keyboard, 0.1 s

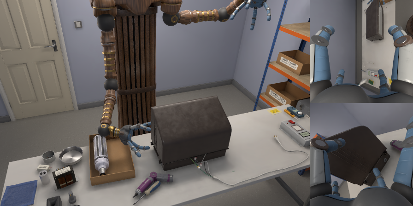R -36 1014 1123, 98 7 -20, -6 100 3, 132, tips 0 -76 179, 146 0 158, 0 75 179, -145 0 157. L 595 391 1551, -32 69 -64, -82 13 55, 195, tips 0 110 179, 110 0 179, 0 -110 179, -110 0 179. Camera 1197, 0 55 83, 100 -1 0

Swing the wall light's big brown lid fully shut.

R> a12 r19 s4 i1 j3 L> w1
